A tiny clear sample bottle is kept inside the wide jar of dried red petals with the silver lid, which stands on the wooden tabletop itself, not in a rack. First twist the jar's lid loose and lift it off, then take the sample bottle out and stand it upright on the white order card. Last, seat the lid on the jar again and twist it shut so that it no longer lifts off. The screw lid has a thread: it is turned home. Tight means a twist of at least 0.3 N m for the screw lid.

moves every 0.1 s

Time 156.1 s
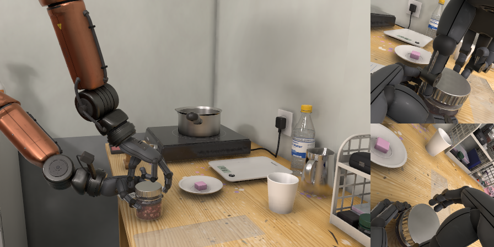C513 R483571421501600500597500475068t513498604i520580605m505579605r492534555e432455407 L483580423574537444440501420054t514494604i519429606m505427605r490428602e372522443

R499502501500535501500t500506500i500494500m500495500e505510505
R499502500500533501500
R499501500500527501500i500494500
R498501500500515501500t500505500i500494500m500495500
Rt500505500i500499500m500495500
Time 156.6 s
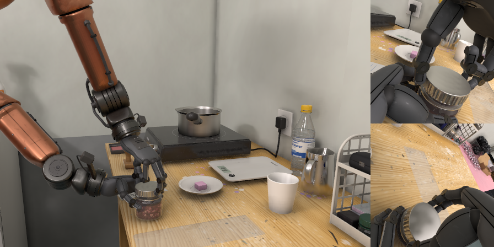C513 R482572421500600500576500435056t513505604i520574605m505574606r492534555e434459409 L483580423574537444440501420054t514494604i519429606m505427605r490428602e372522443

Rt500505500m501500500
Rt500503500i499497500m500499499 L499504500
Rt501517499i499490500m500492499r500500499
Rt502529495i499482499m499484497r500500497
Rt502536492i498479498m500481496
R500500501500497500500i498480498
R501500501500486500500t503536491i498479498m500481496r500500498
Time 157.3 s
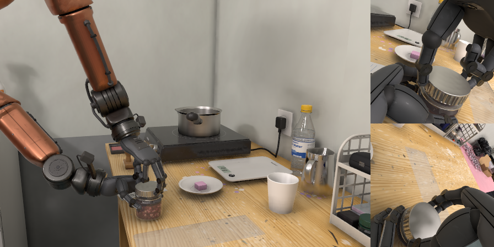C513 R482572421500600500579500439052t513508605i520572605m505572605r492534552e434459409 L483580423574537444440501420054t514494604i519429606m505427605r490428602e372522443

R501499501500474499500i498479497r500500498
R501499500500466499500r500500498
R501500500500462500500e503491482
R500500500500460500500t502537490m500483496r500500498e516494463
R500500500500456500500e524499446
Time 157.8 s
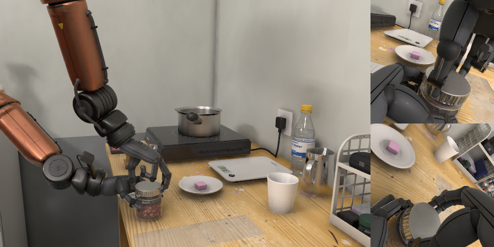C513 R482572421499600500600501502052t513508605i520572605m504572605r492534550e436455400 L483580423575537445440501420054t514494604i519429606m505427605r490428602e372522443

R501499500500454499500e522502443
R501499501500452499500r500501498
R501499502501452499500
R501499501501456499500
R501499500500460499500
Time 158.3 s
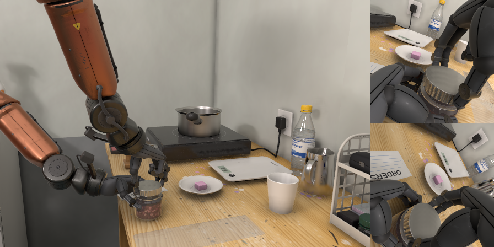C513 R482572421499600500564500577052t513507605i520572605m504572605r492535547e445459372 L483580423575537445440501420054t514494604i519429605m505427605r490428602e372522443

R500500501500463500500r500501499
R500500500500464500500e512542438
R501499499501464499500e509548446
R501499500501461499500
R501499500501454500500
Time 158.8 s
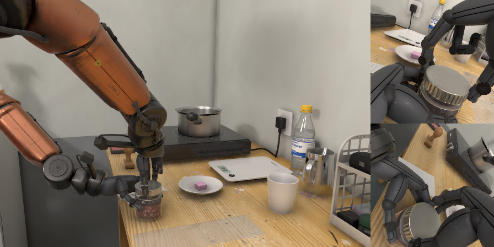C513 R482572421500600499506501600052t513508605i520572605m504572605r492536547e451480345 L483580423575537445440501420054t514494604i519429605m505427605r490428602e372522443

R501498500501452500500 L499504499
R500499500501459500500
R499499501500471500500
R499498501500485500500
R499497501
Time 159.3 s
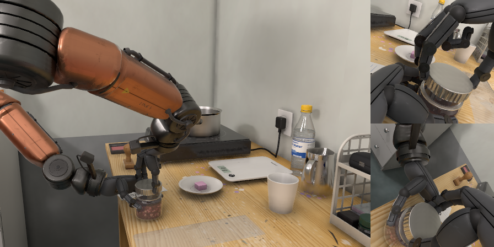C513 R482571421500600501446500584052t513508604i520572605m504572605r492536547e455496347 L483580423574537445440501420054t514494604i519429606m505427605r490428602e372522443

L499504499
R500499501
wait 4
R500500501
hold
hold
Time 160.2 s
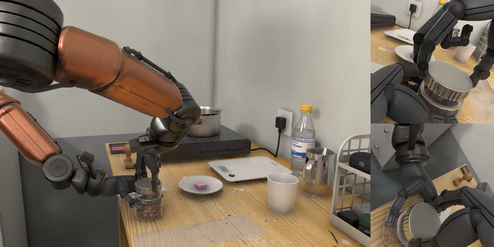C513 R482570421500600501446500584052t513508604i520572605m504572605r492536547e455495348 L483580423574537445440501420054t514494604i519429606m505427605r490428602e372522443

R500497500500499500500
R501493501500500500500
R504489502500504500500
R508487503500509500500
R516489507500515500500
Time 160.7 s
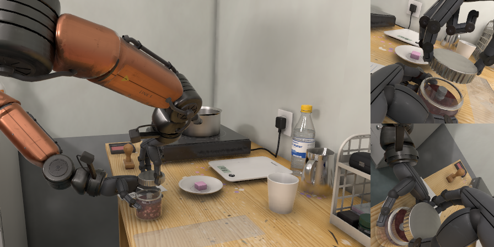C513 R485566423500600500454500589052t513508604i520572605m504572605r492536547e454492347 L483580423574537445440501420054t514494604i519429606m505427605r490428602e372522443

R524494511500519501500
R530497514500520501500
R533500515500520500500
R531506515500516500500
R527513513500512500500
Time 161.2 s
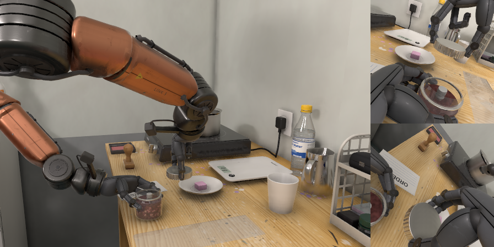C513 R501566430499600500486500599052t513508604i520572605m504572605r492536547e456493355 L483580423574537445440501420054t514494604i519429606m505427605r490428602e372522443

R521523510
R515530506500502499500
R510533504
R507532503
R504526502
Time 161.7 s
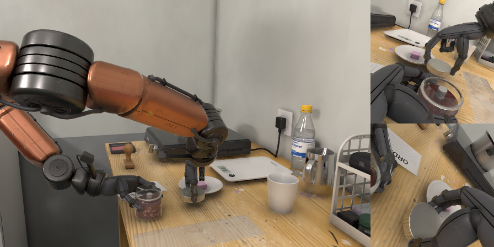C513 R507582433500600500490500599052t513508604i520572605m504572605r492536547e458506364 L483580423574537445440501420054t514494604i519429606m505427605r490428602e372522443

R502519501
R501511501
R501506500
R500503500
hold
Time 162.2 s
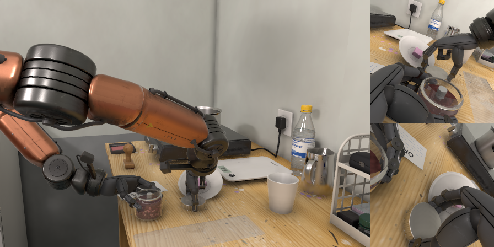C513 R508586433500600500490500599052t512508604i520572605m504572605r492536547e458511366 L483580423574537445440501420054t514494604i519429606m505427605r490428602e372522443

hold
R500500500
R500499500
R500498500
R500496500
R500495500 Lt499463492i498520497m499512499r501506499
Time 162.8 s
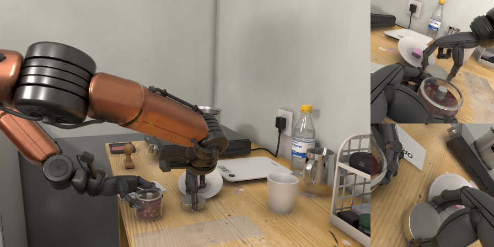C513 R508585433500600500490500599052t512508604i520572605m504572605r492536547e458510366 L483580423574537445440501420054t514494604i519429606m505427605r490428602e372522443

R500495501
R501495501
R501495500
R500495500
R500495500
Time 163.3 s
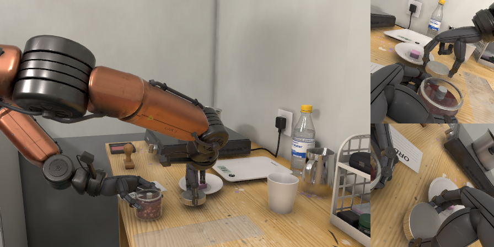C513 R508583433500600500490500599052t512508604i520572605m504572605r492536547e458508365 L483580423574537445440501420054t514494604i518429605m504427605r491428602e372522443

R500494500
R500493500e500499497
R501492499500502500500
R502492498500506500500t501537490m501482496
R505493496500512500500
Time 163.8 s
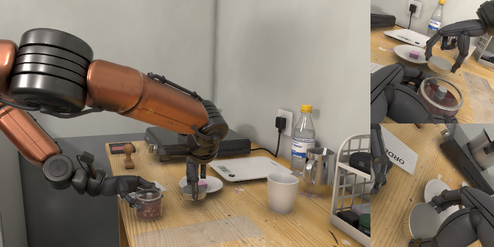C513 R508579433500600500492500600052t512508604i520572605m504572605r492536547e458505363 L483580423575537445440501420054t514494604i518429605m504427605r491428602e372522443

R507496494500519501500
R509498493500525501500
R511500492500529500500
R511501492500530500500t505536490
R511501493500530500500
